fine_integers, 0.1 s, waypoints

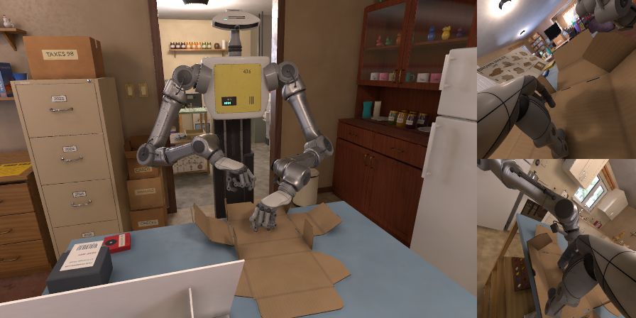R 442 -47 97, 13 21 -97, 57 79 24, 29, tips 15 19 123, 17 82 123, 7 47 80, -11 44 71. L 599 -11 15, 15 -25 -96, -48 83 -29, 29, tips 15 -20 122, 17 -82 123, 6 -47 81, -11 -43 72. Base. Camera 1403 -227 542, -94 16 -31, 18 98 -2
44196,-4663,9656,9365,29114,3682,2924,1452,1931,12252,1654,8224,12312,697,4726,8002,-1079,4351,7142,59855,-1105,1472,-7901,29255,-4361,2856,1461,-1968,12217,1661,-8173,12324,644,-4713,8051,-1065,-4347,7151,0,0,0

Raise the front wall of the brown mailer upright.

43272,-3263,7849,13523,27107,3094,2930,1439,1950,12253,1653,8231,12315,648,4724,8010,-1079,4348,7099,59793,-1069,147,-7841,29178,-4580,3764,1261,-1030,12559,1650,-8219,12282,692,-4698,8047,-1064,-4345,7113,0,15,-5
